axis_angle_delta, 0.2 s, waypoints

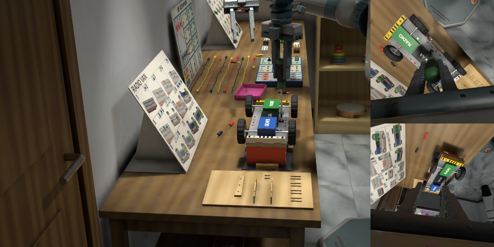R 544 -192 316, 0 66 -75, -100 0 0, 52. L 448 79 253, -1 0 -100, -68 73 1, 29. Base. Camera 718 1789 760, 3 -93 -36, -100 -1 -6

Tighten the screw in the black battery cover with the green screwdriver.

right position: 0.0 0.0 0.0; rotation: -0.71 -0.67 -0.24 0.4
left position: 0.0 -0.1 -0.9; rotation: 0.52 -0.35 -0.78 0.2; gripper: 1.9
base: 0.0 0.0 0.0
